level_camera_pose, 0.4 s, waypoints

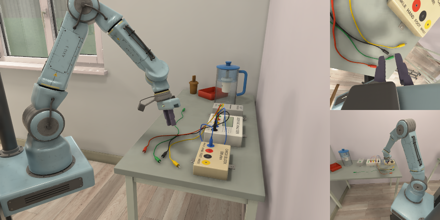R 19 369 857, 26 94 -24, 48 -34 -81, 21. Base. Camera 1268, 0 35 94, 100 0 0
R505592464526594476548466419021 B500500500

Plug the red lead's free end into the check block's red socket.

R493593467506591459576470443021
